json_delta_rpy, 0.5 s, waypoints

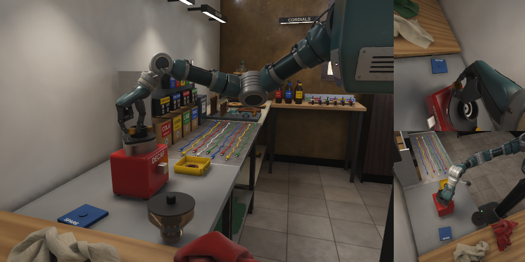R 657 -60 960, 0 1 -100, 75 66 1, 10, tips 15 29 124, 16 62 125, 7 45 62, -10 43 56, -22 42 51. Base. Camera 183 675 1167, 32 -92 -25, -94 -33 -1

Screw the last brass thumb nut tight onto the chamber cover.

{"arm": {"position": {"x": 25.3, "y": -8.6, "z": 8.8}, "rotation": {"roll": 0.0, "pitch": -0.5, "yaw": 4.0}, "grip": 0.00, "thumb": {"thumb_x": 1.0, "thumb_y": 13.2, "thumb_z": -3.7}, "index": {"index_x": 1.9, "index_y": -13.5, "index_z": -4.2}, "middle": {"middle_x": 0.0, "middle_y": -0.7, "middle_z": 0.8}, "ring": {"ring_x": -0.1, "ring_y": 0.2, "ring_z": -0.2}, "little": {"little_x": 0.3, "little_y": 0.0, "little_z": 0.1}}}
